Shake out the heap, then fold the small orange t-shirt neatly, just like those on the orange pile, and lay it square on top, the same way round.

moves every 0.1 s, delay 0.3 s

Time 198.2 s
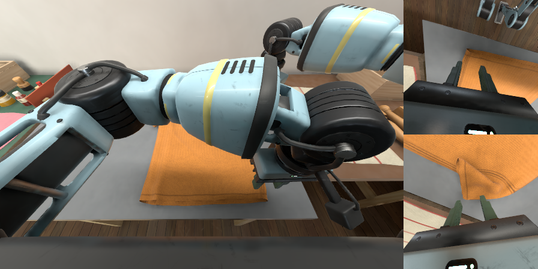C552 R552590353500600500436500577042e594528290 L538590277501600500400501497040e462540294 E500552

R501500499500500500497 L501501500500500500497e504518499
R501503497500501500500 L502505499e503508499
R501505496500503500500 L503508498500501501500
L503505499e505506498
R500501499 Le503514498
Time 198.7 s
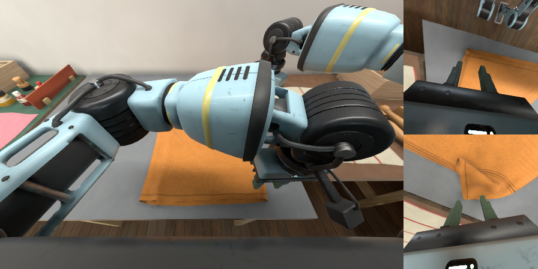C552 R552590353500600500436500577039e595528289 L538590277501600500400501497037e463546294 E500552

L500500500e502518498
R500505498500502500500 L501506500e502516498
R501511495500505500497 L504513499500501500497e503512498
R501515495500506500500 L504518498e504507498
R501517497500506500500 L503519498500501500500e501498500
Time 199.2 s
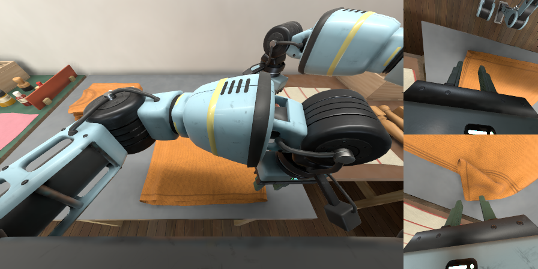C552 R552592352500600500438500578039e596528289 L538592276500600500400500498037e465552293 E500552

R500515498 L501517499500501500500e499495501
R500513499 L500513501
R500508500 L500507500
L500503500500500500500
hold
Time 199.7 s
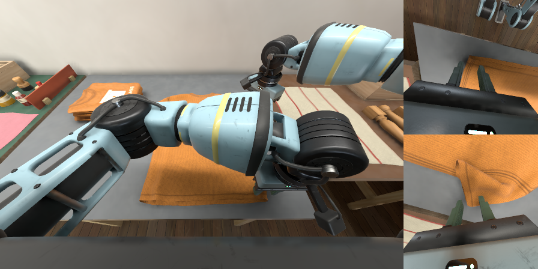C552 R553599350500600500445500584036e597531289 L540600275500600500400500500034e466554292 E500552

hold
R500500500
R500501500
R500502500 L500501500
R500503500500501500500 L500503500
R500503500 L500503500
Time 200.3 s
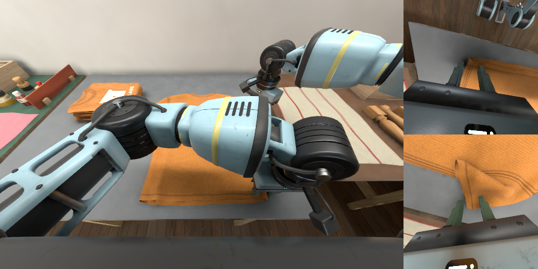C552 R553601350500600500445500584036e597532289 L540602276500600500400500500034e466555292 E500552

R500503500 L500502500
R500502500 L500503500
R500502500 L500503500
R500503500 L500503500
hold
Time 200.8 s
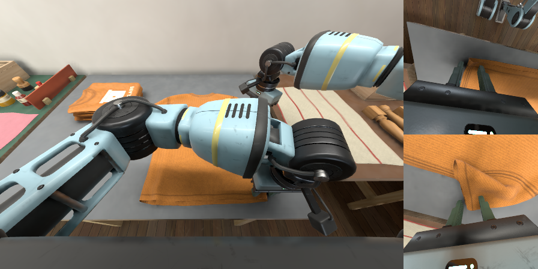C552 R553603350500600500446500584036e597533289 L540603275500600500400500500034e466555292 E500552

hold
R500501500500500500495 L500503500500500500496
R500502500
R500502501500500500493 L499503500500500500493
R500502501 L499502500
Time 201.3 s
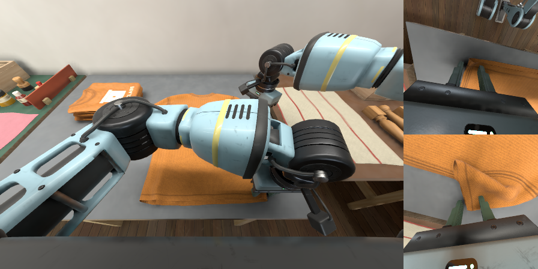C552 R553603350500600500446500584036e597533289 L540604276499600500400499500034e466555292 E500552

R500503501500500500495 L498502501500500499493
R499503502
R499503501499500500495 L498503500500500500497
R499503501 L498503500
R500503501499500500494 L498502500500500500494
